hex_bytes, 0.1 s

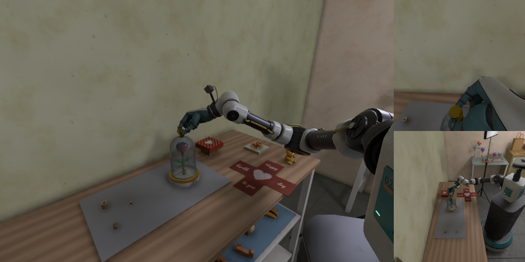R -71 304 732, -63 64 -43, -57 -1 82, 10, tips 16 30 124, 16 64 126, 6 45 63, -10 43 56, -22 41 51. Base. Camera 540, -1 38 92, 100 3 0

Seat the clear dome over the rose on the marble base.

7F17F6812800800800FFF8007DC8147FA81A810800800800800800800800800800800800800
